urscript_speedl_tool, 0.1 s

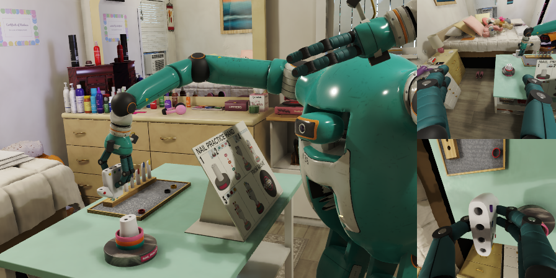R -304 397 1226, -23 97 9, 87 25 -43, 25, tips 0 -19 144, 12 23 147, -12 23 147. L 161 55 745, -90 37 23, 30 15 94, 126, tips 0 75 145, 12 -74 147, -12 -74 147. Base. Camera 564, -1 23 97, 100 5 0

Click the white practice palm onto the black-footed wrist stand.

speedl(in_tool([-0.171, 0.149, -0.067, -0.03, 0.01, 0.03]), a=5) # right
rq_move(234) # right
set_thumb([0.000, -0.003, 0.010]) # right
set_index([0.000, 0.000, 0.000]) # right
set_middle([0.000, -0.009, -0.003]) # right
speedl(in_tool([0.000, 0.000, 0.000, 0.00, 0.00, 0.00]), a=5) # left
rq_move(0) # left
set_thumb([0.000, 0.000, 0.000]) # left
set_index([0.000, 0.000, 0.000]) # left
set_middle([0.000, 0.000, 0.000]) # left
set_base([0.000, 0.000, 0.00])
